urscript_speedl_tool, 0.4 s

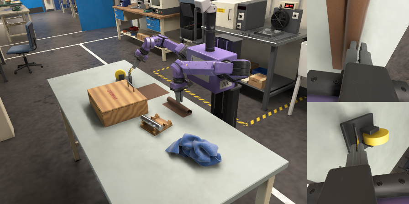R -191 642 1720, -60 79 -6, -79 -61 -7, 1. L 104 718 1301, 0 100 0, 87 0 50, 8. Base. Camera 1644, -4 48 87, 100 8 0

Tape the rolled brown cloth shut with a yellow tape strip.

speedl(in_tool([0.000, 0.000, 0.000, 0.00, 0.00, 0.00]), a=5) # right
rq_move(255) # right
speedl(in_tool([-0.001, -0.020, 0.000, 0.00, 0.00, 0.00]), a=5) # left
rq_move(230) # left
set_base([0.000, 0.000, 0.000])
